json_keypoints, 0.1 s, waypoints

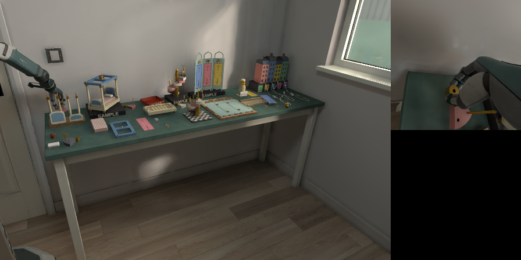R 541 -530 854, -6 6 -100, 66 -75 -9, 19, tips 15 30 124, 21 64 125, 4 64 126. Base. Camera -1166 -234 1479, 70 -56 -45, -62 -79 3
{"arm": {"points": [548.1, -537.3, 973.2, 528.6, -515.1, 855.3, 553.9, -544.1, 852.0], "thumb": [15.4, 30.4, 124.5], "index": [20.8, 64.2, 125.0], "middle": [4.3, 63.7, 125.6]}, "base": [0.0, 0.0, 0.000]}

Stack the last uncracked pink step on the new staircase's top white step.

{"arm": {"points": [514.4, -548.7, 1103.1, 499.2, -531.9, 984.7, 514.8, -549.9, 982.5], "thumb": [16.4, 47.4, 119.4], "index": [20.3, 54.7, 122.1], "middle": [4.7, 55.9, 122.5]}}
